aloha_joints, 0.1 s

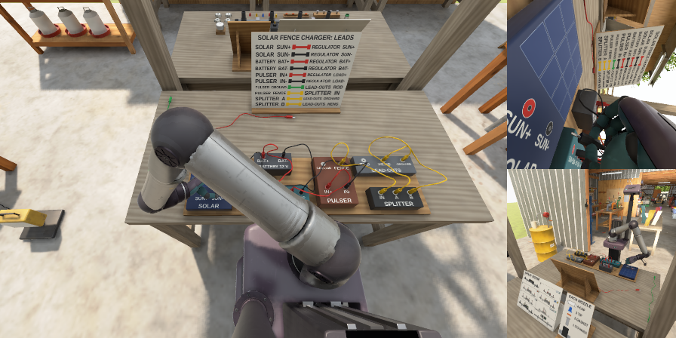R joints -60 61 14 92 127 -93 -79, 297 263 941, -14 -81 -57, 97 -24 9, 0, tips 16 35 106, 19 54 109, 6 45 62, -10 43 56, -22 42 50. Torso joints 775. Base. Head 0 62. Camera 6 157 1641, 47 0 -88, 0 -100 0
[-1.056, 1.056, 0.250, 1.598, 2.211, -1.625, -1.371, 0.00, 0.016, 0.035, 0.106, 0.019, 0.054, 0.109, 0.006, 0.045, 0.062, -0.010, 0.043, 0.056, -0.022, 0.042, 0.050, 0.775, 0.000, 0.000, 0.000, -0.001, 1.081]

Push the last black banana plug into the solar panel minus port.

[-1.054, 1.063, 0.248, 1.598, 2.208, -1.619, -1.366, 0.00, 0.021, 0.058, 0.091, 0.025, 0.030, 0.088, 0.006, 0.045, 0.062, -0.010, 0.043, 0.056, -0.022, 0.042, 0.050, 0.775, 0.000, 0.000, 0.000, -0.001, 1.081]
